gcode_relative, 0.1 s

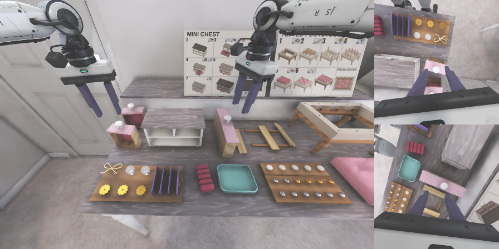R 558 -205 223, 0 0 -100, 97 26 0, 54. L 522 285 220, -1 0 -100, -26 96 0, 54. Base. Head 0 42. Camera 154 0 490, 74 0 -67, 0 -100 0

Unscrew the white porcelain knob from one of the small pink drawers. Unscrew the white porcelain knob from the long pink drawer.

T1 G91 G1 X7.2 Y6.5 Z-4.2 A0.0 B0.0 C-7.2 S53.6
T2 G91 G1 X5.0 Y-2.3 Z-3.9 A0.0 B-0.1 C-2.7 S53.8
